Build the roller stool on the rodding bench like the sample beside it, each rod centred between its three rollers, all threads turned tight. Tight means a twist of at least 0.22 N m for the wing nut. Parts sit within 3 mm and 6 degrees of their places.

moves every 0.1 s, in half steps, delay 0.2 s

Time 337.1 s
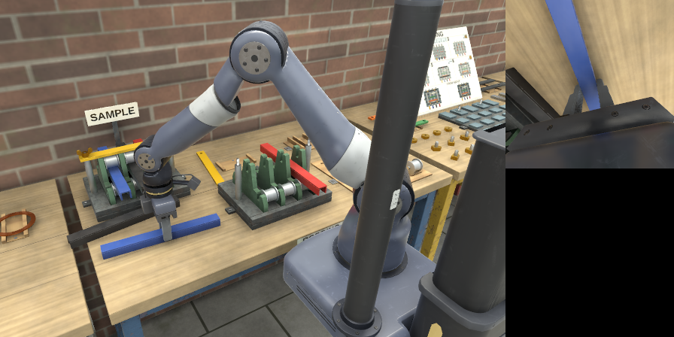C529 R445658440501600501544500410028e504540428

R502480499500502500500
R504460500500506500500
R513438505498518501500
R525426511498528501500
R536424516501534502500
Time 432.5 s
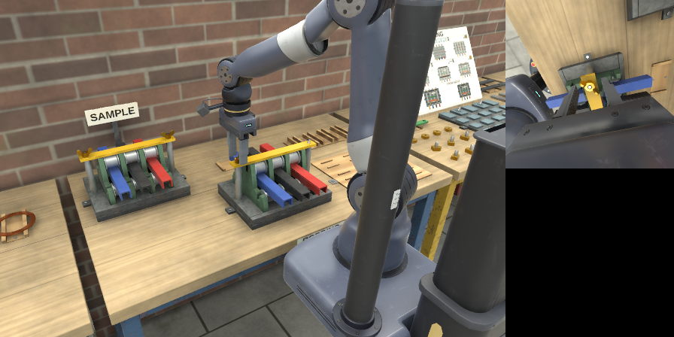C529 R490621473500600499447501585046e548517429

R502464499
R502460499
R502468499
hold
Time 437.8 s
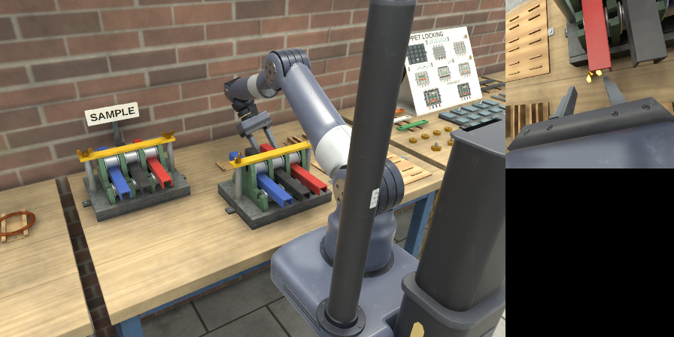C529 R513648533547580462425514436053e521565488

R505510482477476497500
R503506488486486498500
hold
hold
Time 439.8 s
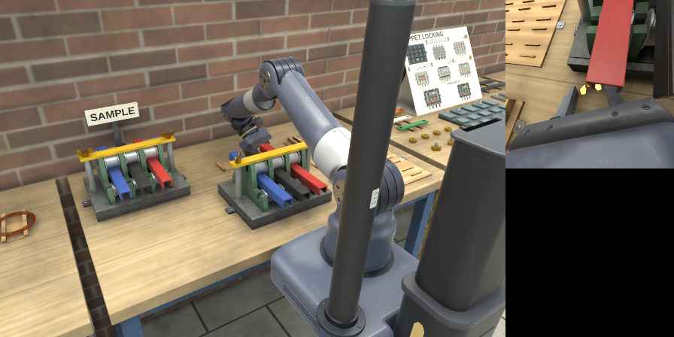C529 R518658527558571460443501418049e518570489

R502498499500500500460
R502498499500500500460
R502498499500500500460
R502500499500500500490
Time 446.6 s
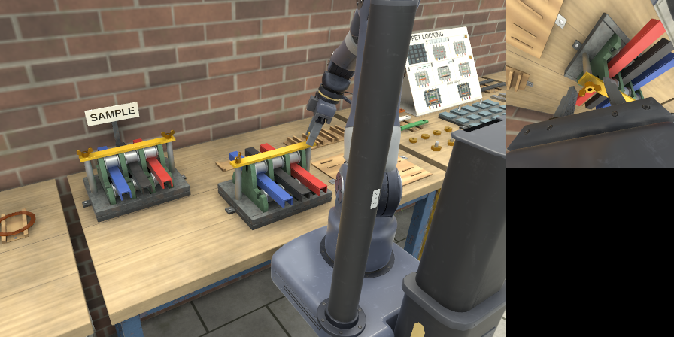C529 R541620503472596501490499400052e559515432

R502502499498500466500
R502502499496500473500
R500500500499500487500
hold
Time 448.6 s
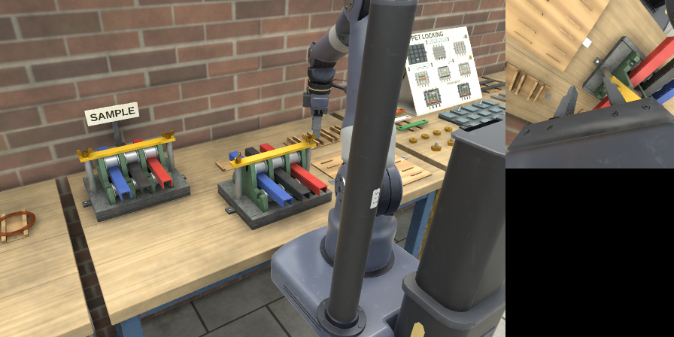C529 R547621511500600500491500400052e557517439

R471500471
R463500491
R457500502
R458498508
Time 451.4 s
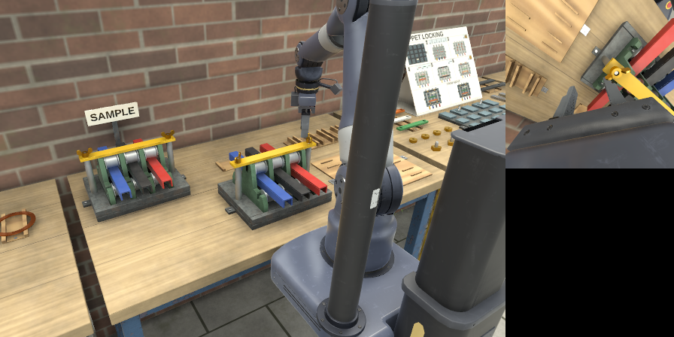C529 R540621516500600499491499400053e554519444

R532500474
R517500461
R500500456
R485500458
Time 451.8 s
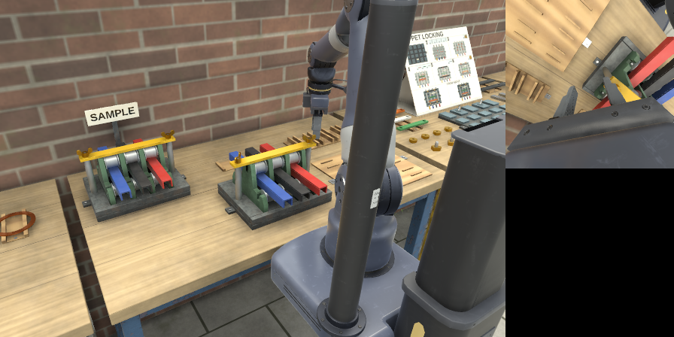C529 R547621512500600500491500400052e556518441

R470500472
R462498489
R457498502
R458500510
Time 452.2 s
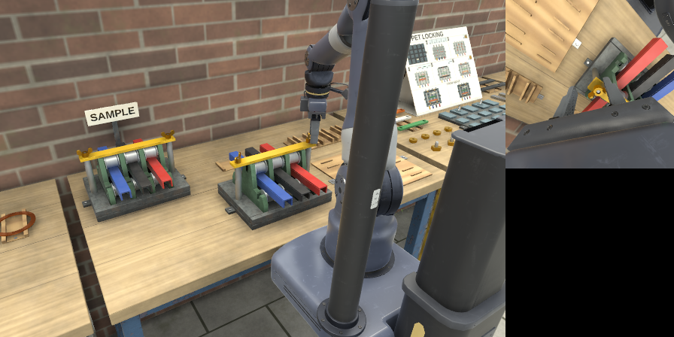C529 R543621505500600500491500400052e556516435

R469500523
R484498536
R500498544
R517500541
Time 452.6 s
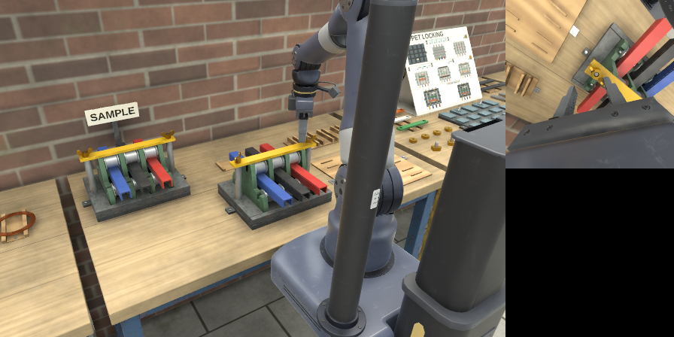C529 R536621509500600499491499400053e554517438

R531500525
R541500508
R545498497
R544498491
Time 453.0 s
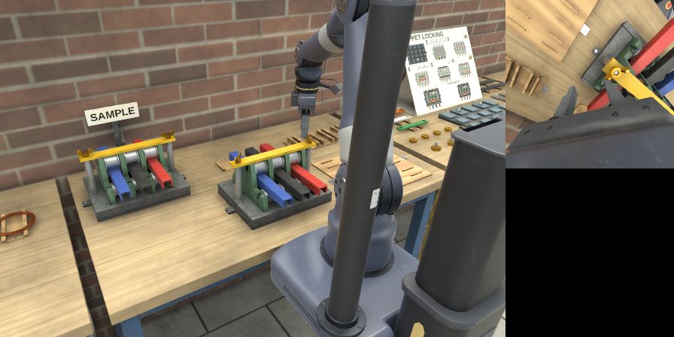C529 R540621516500600499491499400053e554519444

R533500476
R517500461
R499500454
R485500458
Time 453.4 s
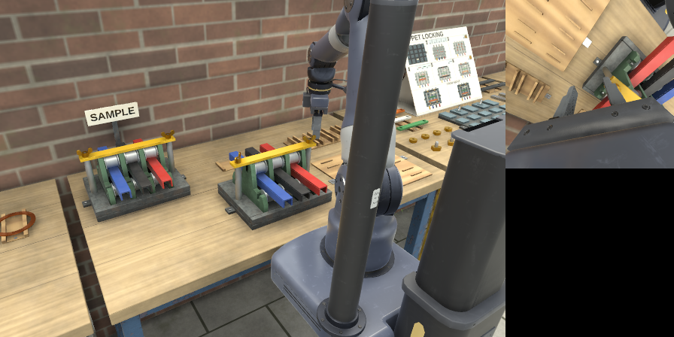C529 R547621512500600500491500400052e556518441

R471500471
R462500489
R462500498
R471498498
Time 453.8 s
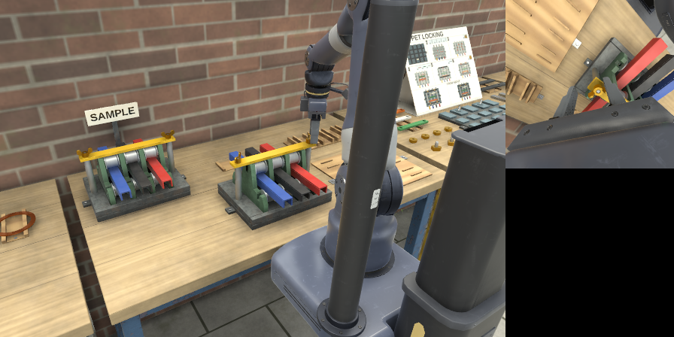C529 R543621505500600500491500400052e556516435

R495498489
R514500483
R516500486
hold
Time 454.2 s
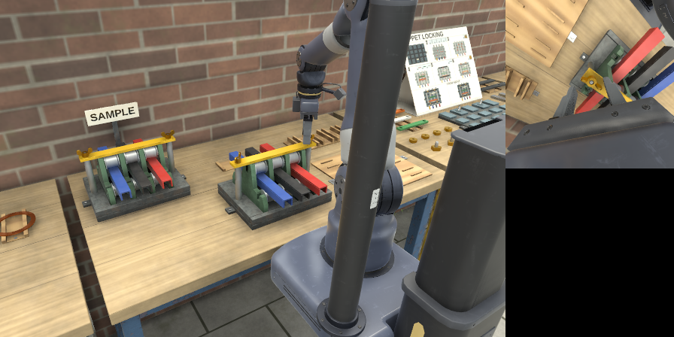C529 R539621504500600500491500400052e555516434

hold
hold
R502500499500502500463
R502500499500504500500
R500498500500506500500
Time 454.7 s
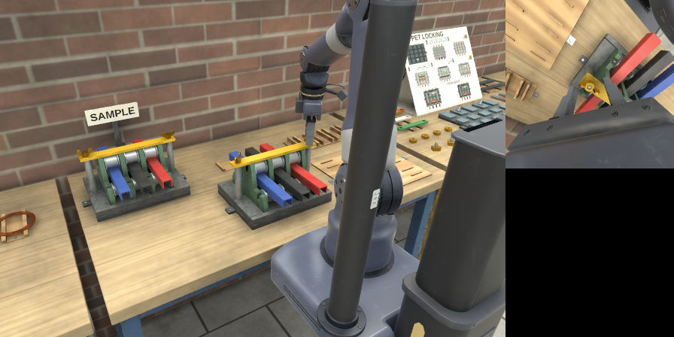C529 R541621503500600500491500400052e556516433

R501498502500508500500
R500500500500510500500
R500500500500512500500
R502500499500518500500
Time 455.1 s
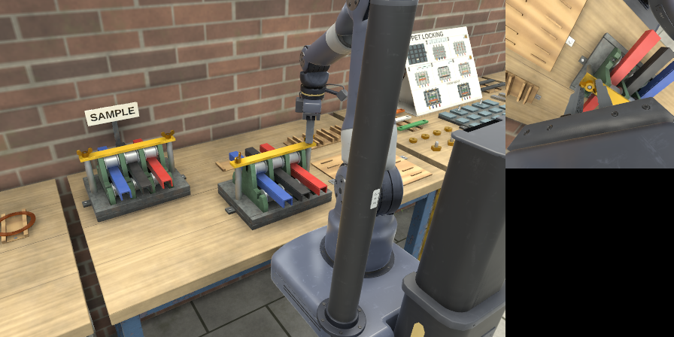C529 R541621503500600499485500401021e556516433

R502500499500530500500
R502500499500560500497
R502500499500590500500
R502500499500604500500
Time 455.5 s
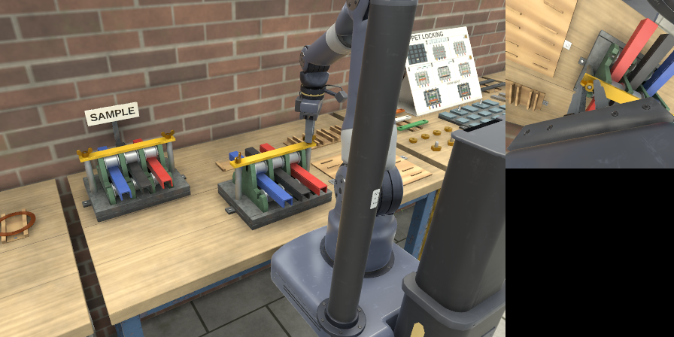C529 R541621503500600500466500406017e556516433

R502500499500606500500
R502500499498606501500
R502500499498608501500
R500500500500606500500
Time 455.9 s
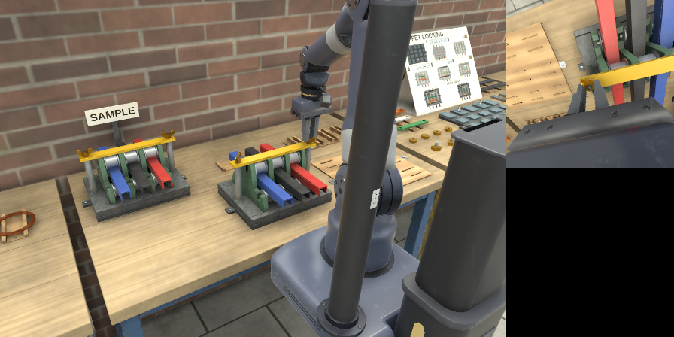C529 R541621503500600500410500456017e556516433

R500500500500606500500
R500500500500606500500
R500500500500606500500
R500498500500606500500
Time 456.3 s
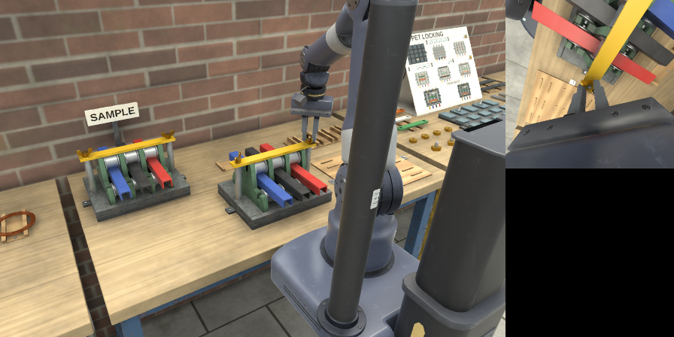C529 R541621503500600500410500544017e556516433

R500498500500600500500
R500498500500564500500
R500498500500524500505
hold
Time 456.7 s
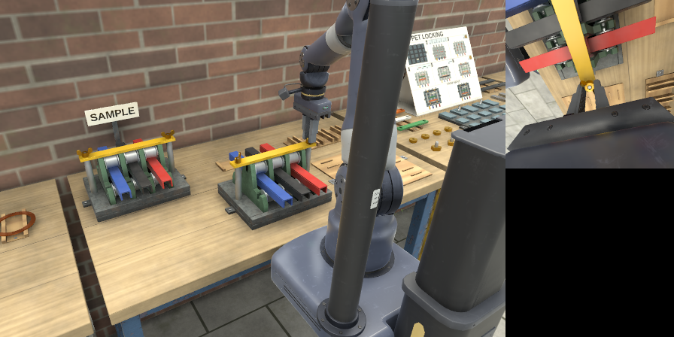C529 R541621503500600500453500588019e556516433

hold
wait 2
R500498500501504502527
hold
hold
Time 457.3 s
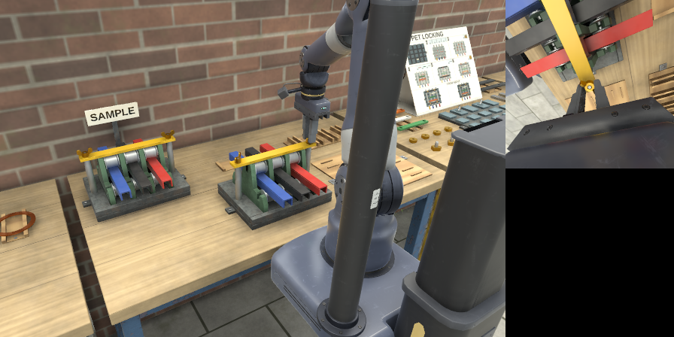C529 R541621503500600500456500590019e556516433

R502500499
hold
hold
R502490499
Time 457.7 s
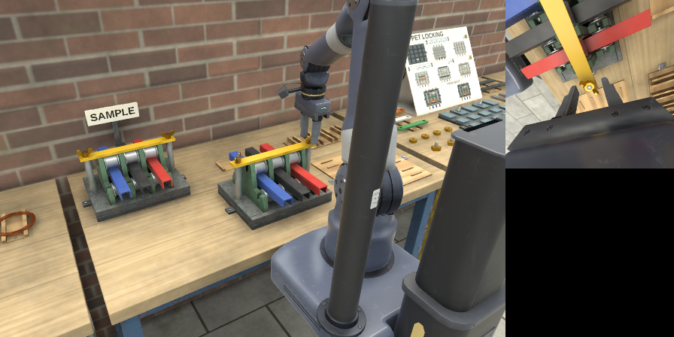C529 R541621503500600500458500591046e556516433

R501470497
R503448492
R503432483
R504428476
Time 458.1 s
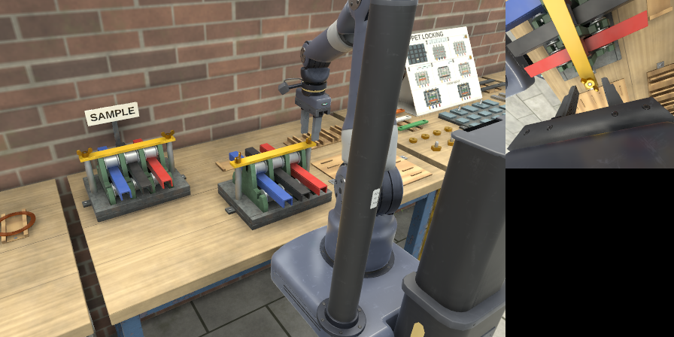C529 R541616503500600500458500591046e556515431

R506432475
R507440477
R504452480
R503470488
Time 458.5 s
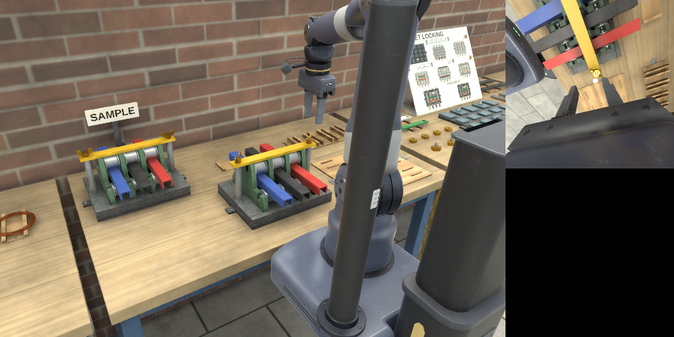C529 R542600497500600500458500591046e559514418

R502488495
R502498499
hold
hold
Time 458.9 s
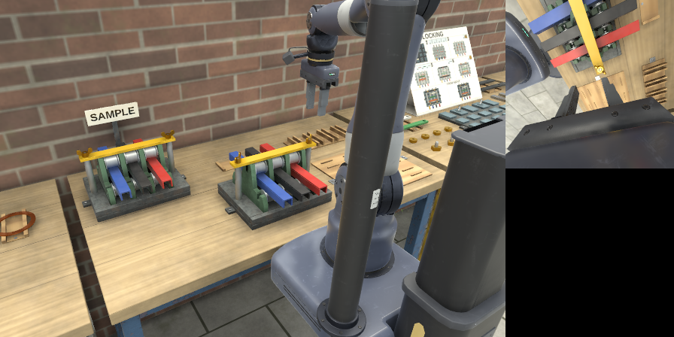C529 R543595495500600500458500591046e559514415

hold
hold
hold
hold
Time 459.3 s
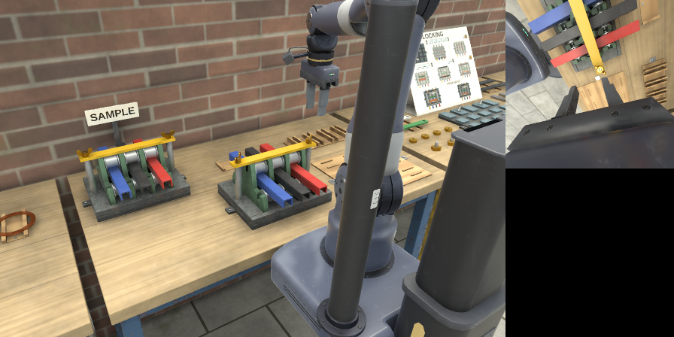C529 R543596496500600500458500591046e559514415

hold
hold
hold
hold
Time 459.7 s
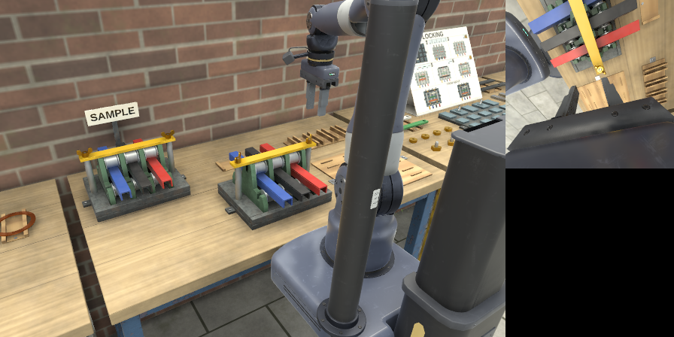C529 R543596496500600500458500591046e559514415

done
